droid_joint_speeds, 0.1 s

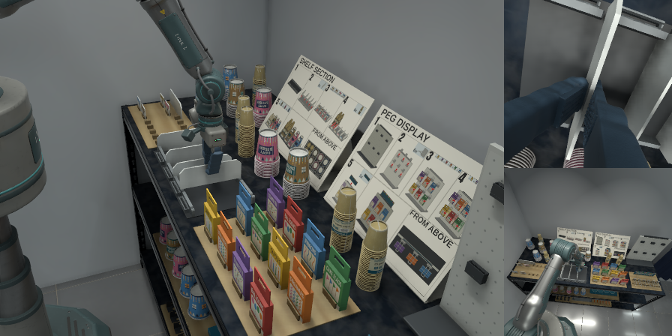R joints 17 62 89 0 29 -17, 598 -173 66, -1 0 -100, -1 100 0, 3. Torso joints 368. Base. Camera 255 -1256 746, 34 79 -51, 92 -38 2

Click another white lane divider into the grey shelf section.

[-0.01, 0.08, -0.07, 0.00, -0.01, 0.01, 1.00, 0.000, 0.000, 0.000, 0.00]
